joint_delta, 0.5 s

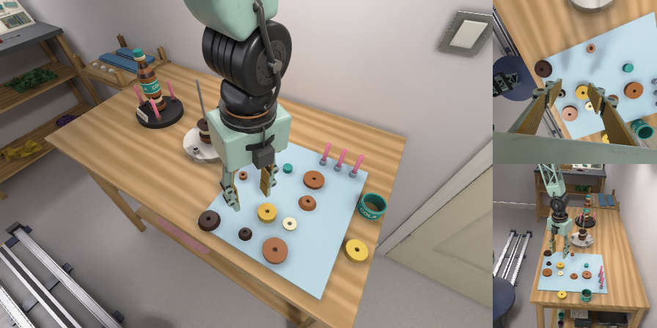R joints 12 35 126 3 18 105, 622 -125 92, 1 1 -100, 87 -50 0, 71. Torso joints 151. Camera 365 -294 567, 53 36 -76, 53 -85 -3

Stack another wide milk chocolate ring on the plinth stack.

R598508533466464435500
